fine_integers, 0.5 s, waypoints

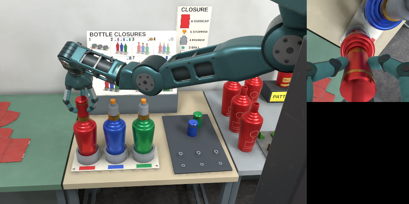R 485 457 251, 0 -1 -100, -100 8 0, 36, tips 0 -25 151, 22 13 151, -24 14 152. Base. Camera -422 391 839, 82 -18 -54, -19 -98 2
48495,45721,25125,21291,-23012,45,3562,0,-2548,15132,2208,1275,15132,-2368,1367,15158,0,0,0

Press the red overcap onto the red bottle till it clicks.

48472,45723,23843,21313,-23017,43,2057,-100,946,13030,-1902,-931,11906,1751,-1244,11615,-5,0,-4
